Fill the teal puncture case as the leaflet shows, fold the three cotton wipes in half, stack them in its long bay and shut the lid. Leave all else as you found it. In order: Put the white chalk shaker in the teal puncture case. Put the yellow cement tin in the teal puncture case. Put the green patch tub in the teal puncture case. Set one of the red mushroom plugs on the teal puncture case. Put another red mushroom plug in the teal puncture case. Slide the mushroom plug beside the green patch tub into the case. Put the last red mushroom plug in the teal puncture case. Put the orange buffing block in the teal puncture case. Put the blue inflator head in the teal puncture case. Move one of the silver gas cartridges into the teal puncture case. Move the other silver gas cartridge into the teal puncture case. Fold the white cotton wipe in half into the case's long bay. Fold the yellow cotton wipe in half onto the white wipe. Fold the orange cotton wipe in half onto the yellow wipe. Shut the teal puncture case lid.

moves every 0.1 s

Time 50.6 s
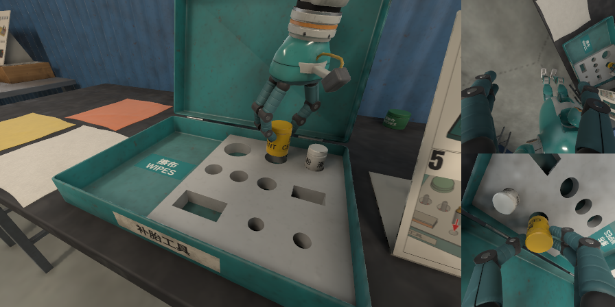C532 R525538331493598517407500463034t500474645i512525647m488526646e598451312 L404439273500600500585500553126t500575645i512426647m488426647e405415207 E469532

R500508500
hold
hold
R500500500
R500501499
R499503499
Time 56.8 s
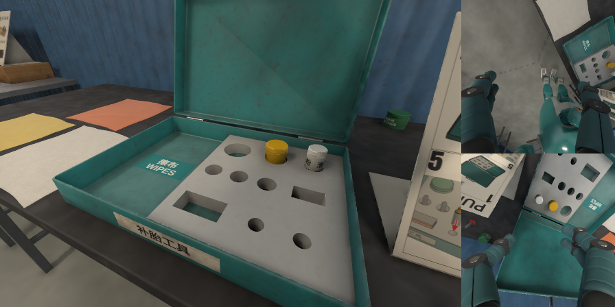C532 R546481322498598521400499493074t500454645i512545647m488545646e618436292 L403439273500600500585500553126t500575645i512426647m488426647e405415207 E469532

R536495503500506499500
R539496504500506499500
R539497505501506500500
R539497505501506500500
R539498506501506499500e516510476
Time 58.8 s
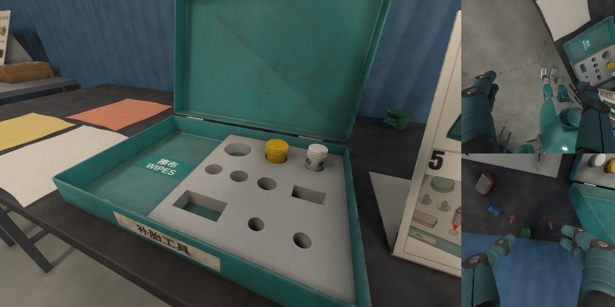C532 R598484340504597523402499520074t500454645i512545647m488545646e637445266 L403439273500600500585500553126t500575645i512426647m488426647e405415207 E469532

R525515526500503500500
R525515526500503500500
R523516526501503499500
R522519526501503499500
R520520525500502500500
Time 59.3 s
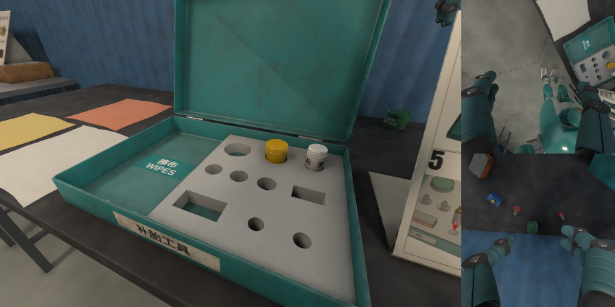C532 R611493354506597523403500525074t500454645i512545647m488545646e634443271 L404439273500600500585500553126t500575645i512426647m488426647e405415207 E469532

R518522525500502500500
R516524525
R515526525
R514528524
R512529524
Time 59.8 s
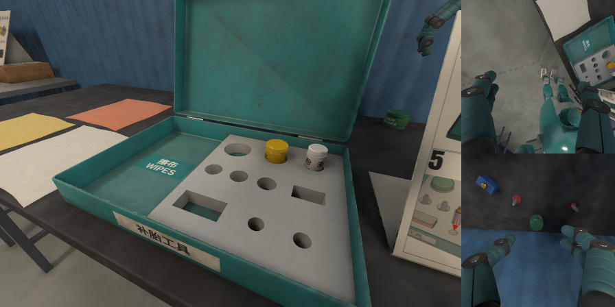C532 R620507368506597523404500527074t500454645i512545647m488545646e629443281 L404439273500600500585500553126t500575645i512426647m488426647e405415207 E469532

R511529524
R511529523
R510531521
R508532518
R506534515e484510521
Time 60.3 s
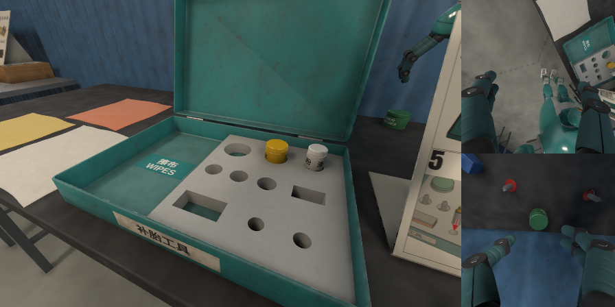C532 R626524380506597523404500527074t500454645i512545647m488545646e620447294 L404439273500600500585500553126t500575645i512426647m488426647e405415207 E469532

R504535511e484510519
R502528508e489511513
R501519504
R500508502
R500502501
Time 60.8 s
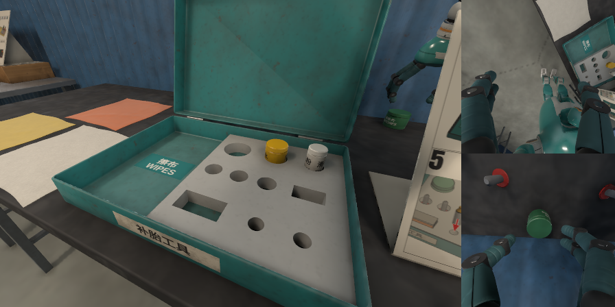C532 R627537383507597523404500527074t500454645i512545647m488545646e615452301 L404439273500600500585500553126t500575645i512426647m488426647e405415207 E469532

R500500500
hold
R500500500t500503500i500497500m500497500
R500503501t500505500m500496500
R501507502t500502500m500497500
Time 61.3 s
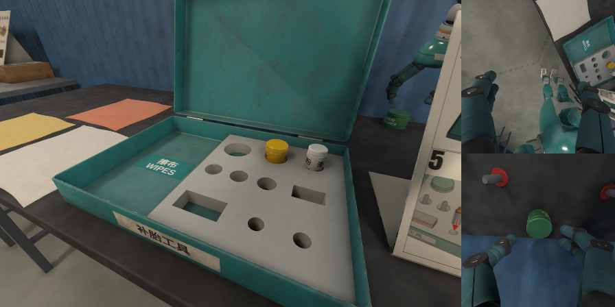C532 R627538384506597523404500527068t500457645i512543647m488542646e615452301 L404439273500600500585500553126t500575645i512426647m488426647e405415208 E469532

R501511503t500506500i500496500m500495500
R500513504t500499500i500499500m500500501
R500515504m500501500
R501515504
R501514504
